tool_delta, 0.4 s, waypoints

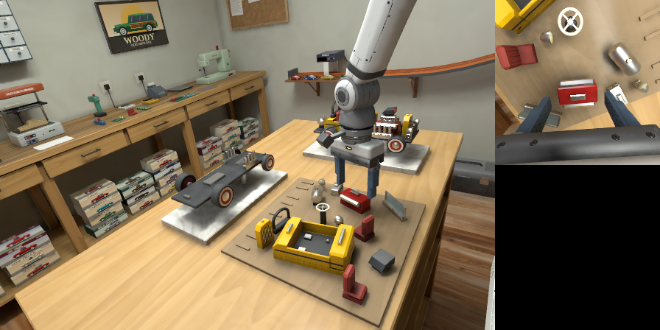R 202 383 602, 0 100 0, -52 0 86, 80. Camera 451, -7 43 90, 99 15 0

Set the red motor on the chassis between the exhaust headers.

R501501536
